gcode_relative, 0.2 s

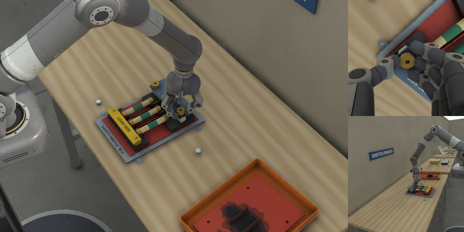R 611 7 955, -5 4 -100, -82 57 7, 24, tips 0 -22 176, 30 16 177, 0 25 179, -30 16 177. Base. Camera 136 -1093 2293, 25 61 -75, 91 -42 -4

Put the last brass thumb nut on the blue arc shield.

G91 G1 X0.0 Y0.0 Z0.0 A0.0 B0.0 C-3.2 S9.3
